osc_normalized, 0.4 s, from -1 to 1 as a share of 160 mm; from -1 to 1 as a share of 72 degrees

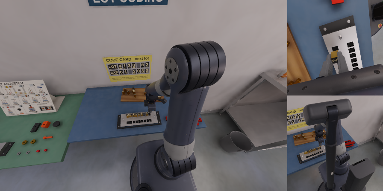R 381 57 92, 0 1 -100, -100 0 0, 15. Base. Head -6 50. Camera 17 145 713, 63 -7 -77, -11 -99 0

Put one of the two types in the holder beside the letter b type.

[-0.006, 0.003, -0.143, -0.009, 0.001, -0.004, 1.00, 0.000, 0.000, 0.000, 0.000, 0.000]
